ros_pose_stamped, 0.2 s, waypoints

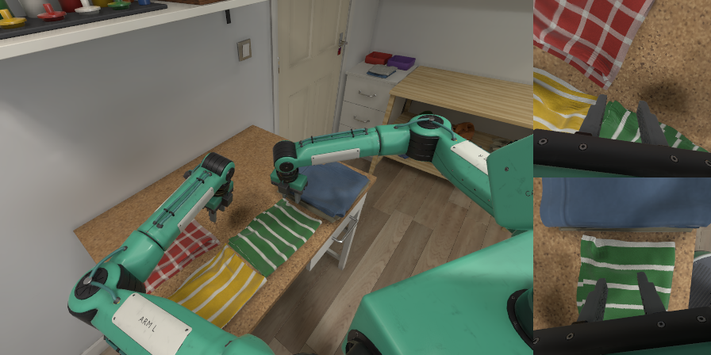R 640 33 902, 13 -16 -98, -77 -64 0, 40. L 654 290 908, 14 15 -98, 71 -70 -1, 41. Base. Camera 55 291 1555, 72 -21 -66, -32 -95 -4
right_pose: {position: {x: 0.6399, y: 0.0325, z: 0.9024}, orientation: {x: 0.902, y: -0.420, z: 0.094, w: 0.045}}
right_gripper: {position: 0.0398}
left_pose: {position: {x: 0.6539, y: 0.2898, z: 0.9077}, orientation: {x: -0.917, y: -0.385, z: -0.092, w: 0.042}}
left_gripper: {position: 0.0405}
base: {forward: 0.0000, left: 0.0000, turn_left: 0.000}

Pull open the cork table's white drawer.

right_pose: {position: {x: 0.6401, y: 0.0328, z: 0.9022}, orientation: {x: 0.902, y: -0.420, z: 0.095, w: 0.045}}
left_pose: {position: {x: 0.6541, y: 0.2901, z: 0.9075}, orientation: {x: -0.917, y: -0.385, z: -0.092, w: 0.042}}
base: {forward: -0.0061, left: 0.0170, turn_left: -0.111}
